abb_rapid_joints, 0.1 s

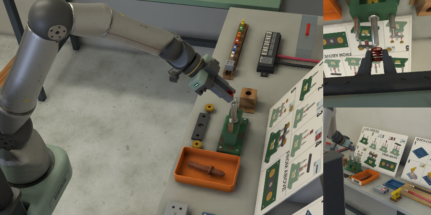R joints 75 25 27 111 -89 37 -71, 326 -540 174, 0 -76 -66, 100 0 0, 21. Torso joints 512. Base. Camera -672 -725 1132, 66 26 -70, 29 -95 -8
MoveAbsJ [74.5,24.6,27.2,110.8,-88.9,37.4,-71.2], vmax, fine, tool0;
g_MoveTo 20.9;
Set_torso [512.2];
Set_base [0.0,0.0,0.0];

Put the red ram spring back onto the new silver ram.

MoveAbsJ [75.2,26.1,26.8,109.1,-90.0,36.8,-71.6], vmax, fine, tool0;
g_MoveTo 0.0;
